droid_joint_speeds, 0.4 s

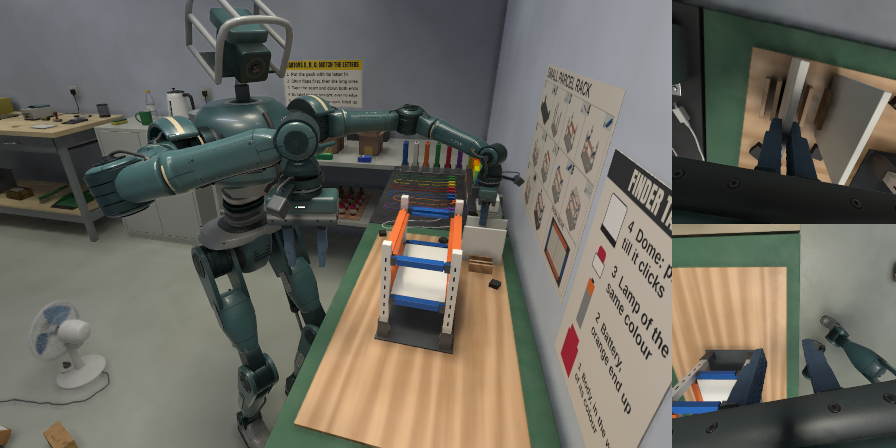R joints 98 38 -81 83 -85 104 -85, 519 -209 305, 0 0 -100, -75 -66 0, 41. L joints 90 62 -105 64 -84 76 -151, 508 505 116, 0 0 -100, 46 -89 0, 7. Torso joints 421. Base. Camera 955 -553 645, -65 62 -45, 70 72 -3

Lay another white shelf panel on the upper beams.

[0.00, 0.00, 0.00, 0.00, 0.00, 0.00, 0.00, 0.63, 0.04, 0.01, 0.01, 0.02, -0.01, 0.04, 0.01, 1.00, 0.000, 0.000, 0.000, 0.000]
